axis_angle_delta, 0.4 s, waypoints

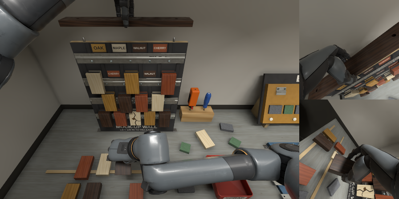R 397 96 179, 35 0 -94, 13 99 5, 33, tips 16 13 124, 26 78 125, 6 45 64, -13 42 57. L 661 73 579, 0 0 -100, -100 0 0, 52, tips 17 -11 124, 27 -80 125, 6 -80 125, -16 -80 121. Base. Head 0 40. Camera 136 0 677, 77 0 -64, 0 -100 0

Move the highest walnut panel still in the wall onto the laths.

right position: -6.3 3.9 -8.5; rotation: 0.01 1.00 0.00 24.3; gripper: 1.8; thumb: 0.3 2.0 -0.3; index: -0.2 -2.0 -0.4; middle: 0.0 0.0 0.0; ring: 0.0 -0.1 0.0
left position: -0.1 0.0 0.1; gripper: 3.8; thumb: 0.1 -2.8 -0.5; index: 0.1 1.5 -0.2; middle: 0.0 0.9 -0.1; ring: -0.2 0.4 0.0
base: 0.1 0.0 0.0
